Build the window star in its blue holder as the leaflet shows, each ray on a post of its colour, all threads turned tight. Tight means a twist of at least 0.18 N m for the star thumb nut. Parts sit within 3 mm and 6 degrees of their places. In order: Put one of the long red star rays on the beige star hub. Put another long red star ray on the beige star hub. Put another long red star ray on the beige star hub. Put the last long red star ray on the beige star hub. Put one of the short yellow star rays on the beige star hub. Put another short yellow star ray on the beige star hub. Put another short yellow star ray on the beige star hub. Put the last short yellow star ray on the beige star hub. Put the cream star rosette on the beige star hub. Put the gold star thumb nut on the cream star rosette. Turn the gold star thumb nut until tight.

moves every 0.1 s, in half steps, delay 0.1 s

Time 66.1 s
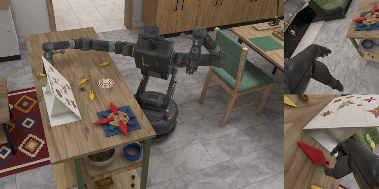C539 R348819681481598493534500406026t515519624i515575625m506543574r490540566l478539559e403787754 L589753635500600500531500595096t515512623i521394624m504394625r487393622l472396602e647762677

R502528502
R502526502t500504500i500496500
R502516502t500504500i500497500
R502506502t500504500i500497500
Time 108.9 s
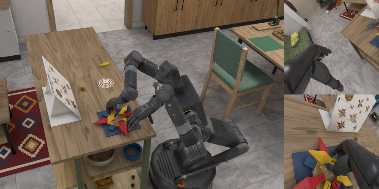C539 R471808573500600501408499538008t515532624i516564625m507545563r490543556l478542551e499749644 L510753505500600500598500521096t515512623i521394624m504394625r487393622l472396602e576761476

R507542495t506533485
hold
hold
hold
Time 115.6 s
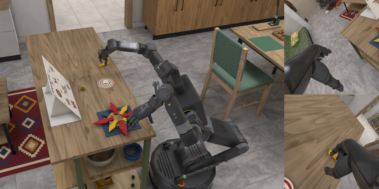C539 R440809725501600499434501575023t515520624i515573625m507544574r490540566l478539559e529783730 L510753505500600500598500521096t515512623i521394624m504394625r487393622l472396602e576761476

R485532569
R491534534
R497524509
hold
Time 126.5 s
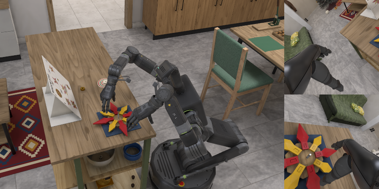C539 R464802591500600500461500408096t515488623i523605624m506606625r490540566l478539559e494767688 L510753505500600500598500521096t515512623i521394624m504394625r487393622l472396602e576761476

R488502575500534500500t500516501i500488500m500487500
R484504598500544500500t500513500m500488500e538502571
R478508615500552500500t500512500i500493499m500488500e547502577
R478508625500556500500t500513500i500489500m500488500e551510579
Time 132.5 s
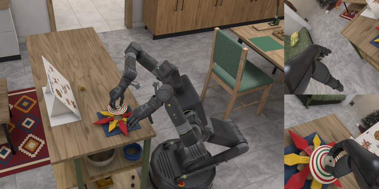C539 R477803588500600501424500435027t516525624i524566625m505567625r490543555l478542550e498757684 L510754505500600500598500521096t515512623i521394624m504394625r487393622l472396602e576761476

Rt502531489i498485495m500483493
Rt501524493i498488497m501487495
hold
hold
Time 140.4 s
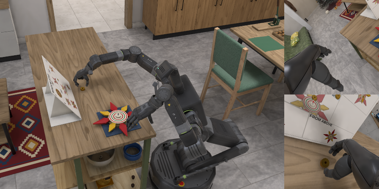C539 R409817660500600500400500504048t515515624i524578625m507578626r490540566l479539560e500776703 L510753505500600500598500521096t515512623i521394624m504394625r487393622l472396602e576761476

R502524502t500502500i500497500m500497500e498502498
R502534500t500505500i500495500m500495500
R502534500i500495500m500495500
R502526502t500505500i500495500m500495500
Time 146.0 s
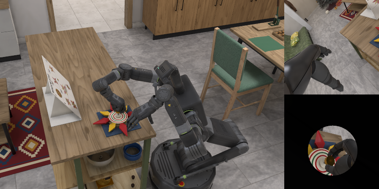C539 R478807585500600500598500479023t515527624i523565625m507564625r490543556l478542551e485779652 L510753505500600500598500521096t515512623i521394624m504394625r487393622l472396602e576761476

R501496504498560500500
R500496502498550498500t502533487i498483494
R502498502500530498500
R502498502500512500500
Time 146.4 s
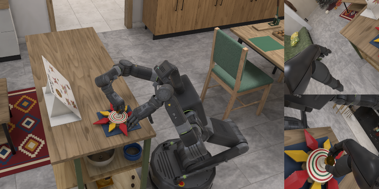C539 R478807585500600500582500443023t515527624i524565625m507564625r490543556l478542551e485779664 L510753505500600500598500521096t515512623i521394624m504394625r487393622l472396602e576761476

hold
hold
hold
R502504502e500498500
R502510502498502500500
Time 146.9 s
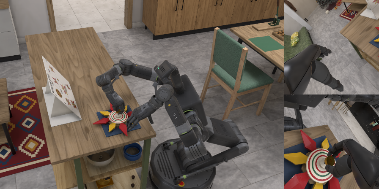C539 R478807585500600500579500438023t514527624i525564625m507564626r490543556l478542551e485779665 L510753505500600500598500521096t515512623i521394624m504394625r487393622l472396602e576761476

R500512502500512500500
R500508502500524500500
R503508504500536500500
R503508504498542500500
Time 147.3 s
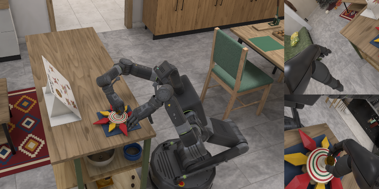C539 R478809585500600500574500432023t514527624i525564625m507564626r490543556l478542551e485779668 L510753505500600500598500521096t515512623i521394624m504394625r487393622l472396602e576761476

R502504502498530500500
hold
hold
R500498502500500500500
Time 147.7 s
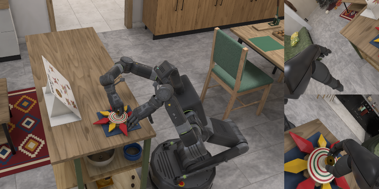C539 R478811585500600500559500419023t514527624i525564625m507564626r490543556l478542551e486779673 L510753505500600500598500521096t515512623i521394624m504394625r487393622l472396602e576761476

Rt504533487m498482491
hold
R502498502500502500500t504530489i497485495m499484493
R502502502500510500500t503526491i497487496m500487494e503494508
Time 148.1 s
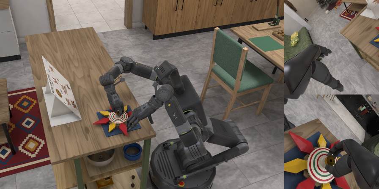C539 R478811585500600500559500419022t515527624i525564625m505564625r490543556l478542551e486779673 L510753505500600500598500521096t515512623i521394624m504394625r487393622l472396602e576762476

R502508502500522500500t502522493i498489496m500489495e505494517
R501506504500540500500t501520494i498490497m500490496e512486535
R501502504500560500500t500512497i499493498m500494498r500501499
R500500502500584502500i499494499
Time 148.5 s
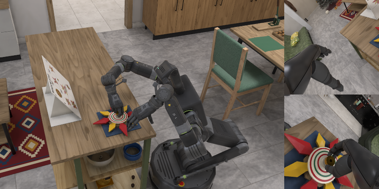C539 R478812585500600500546500411023t515526624i524565625m505564625r490543556l478542551e487778677 L510753505500600500598500521096t515512623i521394624m504394625r487393622l472396602e576761476

R500500502500600502500t501514496i498493498m500493497e536436547 Le500502500
R500500502498604500500t501516496i498492498m500492497e543414529
R501500504498598500500t501515496
R501500504498594500500
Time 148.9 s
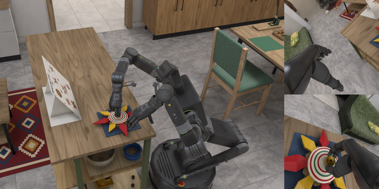C539 R478812585500600500486500401024t515526624i524565625m506564625r490543555l478542551e494766685 L510753505500600500598500521096t515512623i521394624m504394625r487393622l472396602e576761476

R500500502500594500500t500510498i499495498m500495498e537420468
R500500502500594498500t500511497i499494498m500494498e522442452
R502500502500602500500t501513497i499493498e502470437
R503500504500612500500t501515497m500493498e493480418
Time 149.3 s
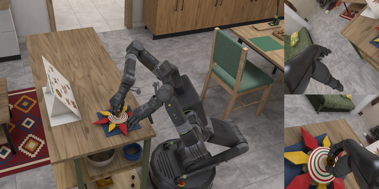C539 R478812585500600500430500429024t515526624i524565625m506564625r490544555l478542551e501751681 L510754505500600500598500521096t515512623i521394624m504394625r487393622l472396602e576761476

R502500502500618500500
R502500502500618500500t501514497e498484389
R502500502502620500500e509482383
R502500502502618498500
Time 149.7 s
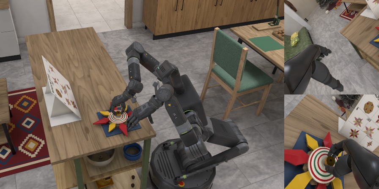C539 R478812585499600499400499498024t514526624i524565625m506564625r490544555l478542551e501746664 L510753505500600500598500521096t515512623i521394624m504394625r487393622l472396602e576761476

R503500504502618498500e521490391
R503500504502616498500t502512497i499495499m500495498
R504500501502602500500t501505499i500498499m500498499
R504500501500582498500t500499500i500501500m500501500e489532447
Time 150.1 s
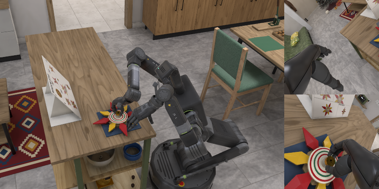C539 R478812585500600500429500570024t514525624i524564625m506564625r490544555l478542551e503744644 L510753505500600500598500521096t515512623i521394624m504394625r487393622l472396602e576761476

R504500501500550498500i500501500m500501500
Rt501498500i500502500m500501500e488520490
Rt501498500i500503500m500502500
Rt501495500i500505500m500506500r500499501l500500501
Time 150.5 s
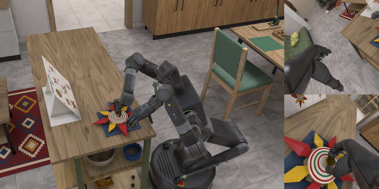C539 R478812585500600500461500592028t513523624i524566625m506566626r490544555l478542551e502748637 L510753505500600500598500521096t515512623i521394624m504394625r487393622l472396602e576761476

Rt501496500i500506500m500507500r500498504l500498504
Rt501498500r500496505l501497504
R502498502500498500500r500498506l500499503
R502498502500480500500i499501500l501498503
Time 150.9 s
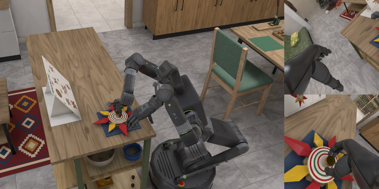C539 R478812585500600500461500592038t514519624i524572625m506573626r490541559l478540554e501749637 L510753505500600500598500521096t515512623i521394624m504394625r487393622l472396602e576761476

R500498502500452500500r500499503l501498503
R501498504500422500500r500500502l501498503
R501496504498400500500r500500502l500500502
R503496504498390500500r500500502e490494585
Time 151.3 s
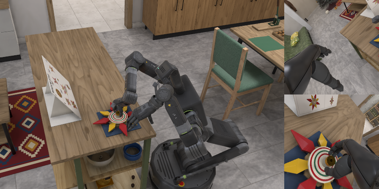C539 R478812585500600501436500577039t515520624i523573625m506574626r490539563l479538557e501748642 L510753505500600500598500521096t515512623i521394624m504394625r487393622l472396602e576761476

R502496502500384500500r500500502l500501501
R502496502500384500500l500501501
R500498502500384500500e480536611
R500498502498382500500
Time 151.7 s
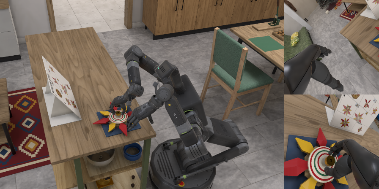C539 R478812585500600501401500511039t515520624i523573625m506574626r490540566l479539559e498749660 L511753505500600500598500521096t515512623i521394624m504394625r487393622l472396602e576761476

R502498502498384500500
R503496504498390500500e483568584
R501498504498396500500
R500498502498400498500
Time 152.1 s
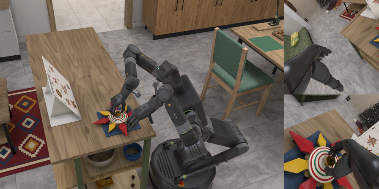C539 R478812585500600501423500437039t515520624i523573625m506574626r490540566l478539559e495760680 L510753505500600500598500521096t515512623i521394624m504394625r487393622l472396602e576761476

R498498500500398498500e471590521
R500496500500398498500e460614492
R498498502500392498500e458620466
R501500504500386500500t500504500i500497501m500496500
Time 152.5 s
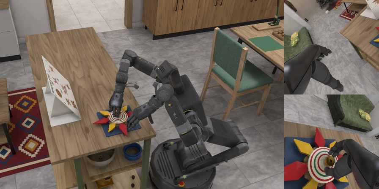C539 R478811585500600501480500402039t515520624i523573625m506574626r490540566l478539559e490776685 L510753505500600500598500521096t515512623i521394624m504394625r487393622l472396602e576761476

R500498502500382500500t500505500i500496501m500494500
R504498501498388500500t500505500i500496500
R502498502500404498500t500505500i500493500m500494500e487512419
R502498502500428500500t500504500i500493500m500494500
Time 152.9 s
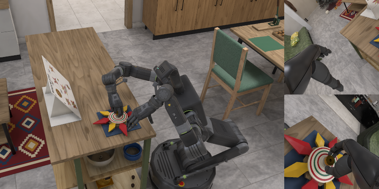C539 R478811585500600500554500416030t515524624i523570626m506569626r490540566l478539559e484790672 L510753505500600500598500521096t515512623i521394624m504394625r487393622l472396602e576761476

R502496502500460500500t500501500m500499500
R503498504500492500500t500504499i500498499m500498499
R501498504502528500500t500511497i500497498m500496497r500501498l501500499
R500498502502560502500t501513497i499496498m500494498r500500497l501500497e506494552
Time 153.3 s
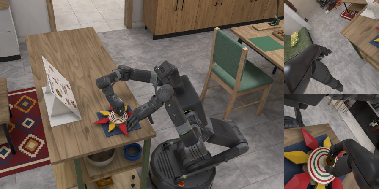C539 R478811585501600499578499438027t515524625i524565626m506567626r490540566l478539559e483790664 L510753505500600500598500521096t515512623i521394624m504394625r487393622l472396602e576761476

R500498502500590502500t501511498m500494498
R500498502498608502500t502511498i499495499m500493498r500500497
R500498502498612500500t502513496i499494498r500500497l501500498e523466575
R500498502498612500500i499493498m500492497l501501498
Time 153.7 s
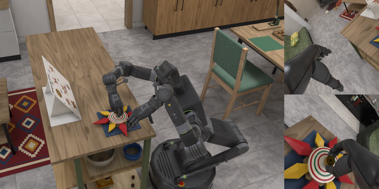C539 R478812585500600501535501406025t515527624i524566625m506567626r490540563l479539556e485788677 L510753505500600500598500521096t515512623i521394624m504394625r487393622l472396602e576761476

R502498502498610500500r500500497l500500498
R502498502498608500500l500500498
R502498502500608500500t501513497r500501497l500500498e513436490
R502498502500608500500
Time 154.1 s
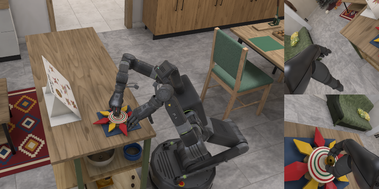C539 R478812585500600500462500408024t515527624i524566625m506566625r490540560l479540554e490778685 L510753505500600500598500521096t515512623i521394624m504394625r487393622l472396602e576761476

R502496502500612500500
R500496502500616500500r499501498l500501499e504438416
R500498502500618500500
R500498502500618500500e511448395
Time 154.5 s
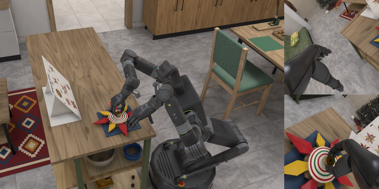C539 R478812585500600500409500458024t515527624i524566625m506566625r490541557l479540552e491766675 L510753505500600500598500521096t515512623i521394624m504394625r487393622l472396602e576761476

R502498502500618500500e523444393
R502498502500616500500r500502499l500501499e533444393
R502498502500616502500e538452396
R502498502500614502500t501512497i499495499m500494498e541462402
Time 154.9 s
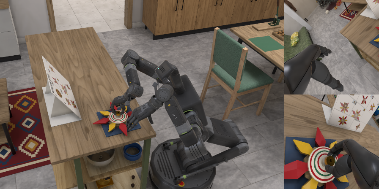C539 R478812585501600500407500536024t515526624i524565625m506566625r490542556l478541551e495754654 L510754505500600500598500521096t515512623i521394624m504394625r487393622l472396602e576761476

R502498502500602500500t501505499i500498499m500498499r500499500e535476417
R500496502500584500500t500499500i500501500m500501500l500499501e526488439
R500496502500552500500i500501500
R502498502500522500500t500498500i500502500m500501500
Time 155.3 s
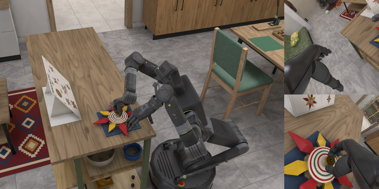C539 R478812585500600500452500588026t515526624i524566625m506567625r490542556l478542551e501749639 L510754505500600500598500521096t515512623i521394624m504394625r487393622l472396602e576761476

R503498504t500498500i500502500m500502500
Rt500495500i500505500m500505500r500500501
Ri500505500r500499504l501499504
Rt501497500l501499503
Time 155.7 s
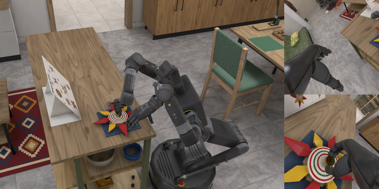C539 R478812585500600500461500592031t514523624i524569625m506570625r490542556l478541552e502749637 L510753505500600500598500521096t515512623i521394624m504394625r487393622l472396602e576761476

R500498502500498500500r500499507l501498504
R500498502500478500500l501499504
R502500502500452500500r500500504
R502498502498422500500r500500502l500501503e498484549
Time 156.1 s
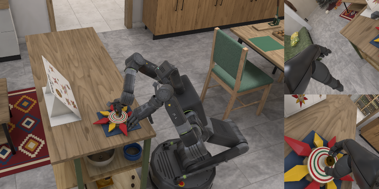C539 R478812585500600501457500590038t515520624i524573625m506573625r490540563l479539556e501749637 L510753505500600500598500521096t515512623i521394624m504394625r487393622l472396602e576761476

R502498502498400500500r500500502l500500502
R501496504500386500500
R501498504500384500500e482510598
R500498502500384500500
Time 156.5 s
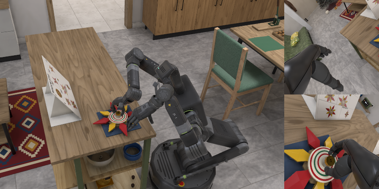C539 R478812585500600500412500548038t515520624i524573625m506573625r490540566l479539559e500747650 L511753505500600500598500521096t515512623i521394624m504394625r487393622l472396602e576761476

R502496502498386500500e481534608
R502498502498384500500
R503498504498386500500e482560602
R501498504498388500500
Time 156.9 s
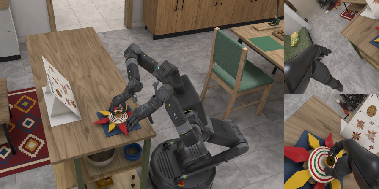C539 R478812585500600501404500471038t515520624i524573625m506573625r490540566l479539560e497753671 L510753505500600500598500521096t515512623i521394624m504394625r487393622l472396602e576761476

R500498502498394500500
R500498502500398498500
R500498500500400498500e471590521
R500498500500398498500e460616492
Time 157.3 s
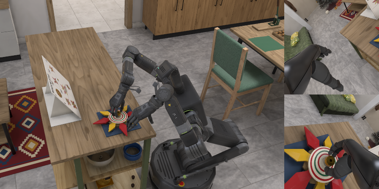C539 R478812585499600501449500414038t515520624i524573625m506573625r490540566l479539560e494766685 L510753505500600500598500521096t515512623i521394624m504394625r487393622l472396602e576761476

R498500502500392498500e458618468
R499500504498386500500t500503500i500497500m500496500
R500498502498384500500t500504500i500496500m500495500
R504496501498388500500t500504500i500496500m500495500
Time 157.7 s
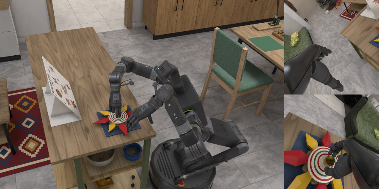C539 R478812585500600501518501402037t515520624i524572625m506573625r490540566l479539560e487786680 L510754505500600500598500521096t515512623i521394624m504394625r487393622l472396602e576761476

R504498501500404500500t500504500i500496500m500495500
R502500502500426500500t500503500i500496500m500495500e493502430
R500498502502458500500t499499500i500496500m500495500
R502498502502492502500t499500500i499500500m500499499
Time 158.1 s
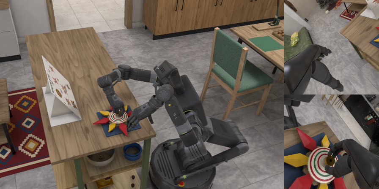C539 R478812585500600499575499433027t516525624i524567625m506566626r490540566l479539560e483790666 L510753505500600500598500521096t515512623i521394624m504394625r487393622l472396602e576761476

R503498504502530502500t500506499i499498499m500498498r500500499l500500499
R501498504500562500500t501512498i499496499m500495498r500500497l501500498
R501498504500588500500t502515497i499494499m500493498l501500497e510490573
R501498504500606500500t502513497r500500497
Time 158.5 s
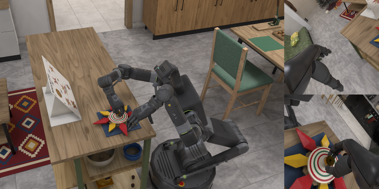C539 R478812585500600500566500425026t514526624i524567625m506566625r490540565l479539559e484790669 L510753505500600500598500521096t515512623i521394624m504394625r487393622l472396602e576761476

R502498502500614500500t502513497i499492498m499491497r500500497l501500497
R502498502498612500500r500500497e524454559
R502498502498610502500r500500497l501501498
R502498502498610502500r500500497l500500498
